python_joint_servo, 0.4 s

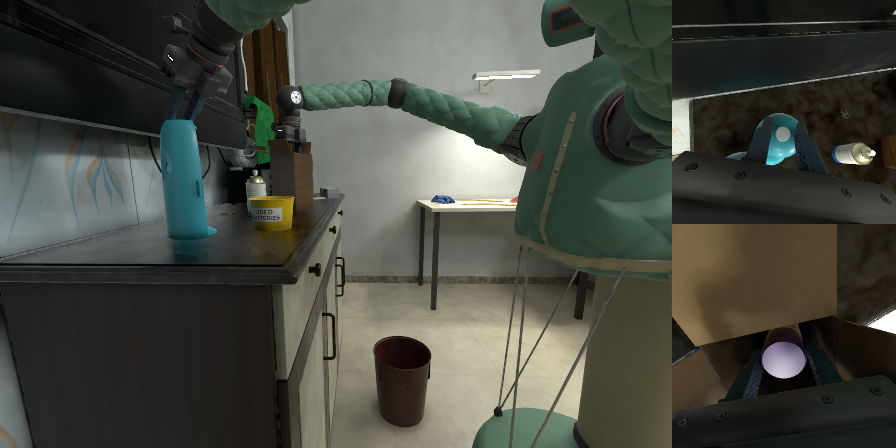R joints 124 38 -124 92 116 -79 -113, 840 -231 1101, 0 0 -100, -40 -92 0, 53. L joints 106 44 -92 92 82 -59 -152, 964 190 1191, 63 -28 -72, -41 -91 0, 28. Torso joints 605. Base. Camera 598 786 1077, 9 -98 -17, -100 -9 -2
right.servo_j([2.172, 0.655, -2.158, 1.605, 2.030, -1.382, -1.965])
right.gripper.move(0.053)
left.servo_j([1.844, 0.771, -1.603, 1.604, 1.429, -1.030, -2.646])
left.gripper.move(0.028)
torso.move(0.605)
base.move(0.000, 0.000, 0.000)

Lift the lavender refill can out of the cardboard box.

right.servo_j([2.231, 0.638, -2.134, 1.554, 2.083, -1.464, -1.994])
right.gripper.move(0.043)
left.servo_j([1.835, 0.765, -1.612, 1.595, 1.434, -1.037, -2.651])
left.gripper.move(0.029)
torso.move(0.604)
